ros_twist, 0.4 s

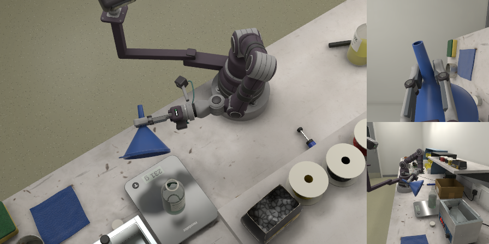R 248 -221 204, 37 -92 -10, -38 -6 -92, 17. Camera 844 23 1292, -49 -11 -86, -19 98 -2

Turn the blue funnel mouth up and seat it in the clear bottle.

twist: {linear: {x: 0.063, y: 0.061, z: 0.044}, angular: {x: 0.52, y: -1.15, z: 0.14}}
gripper: {position: 0.010}
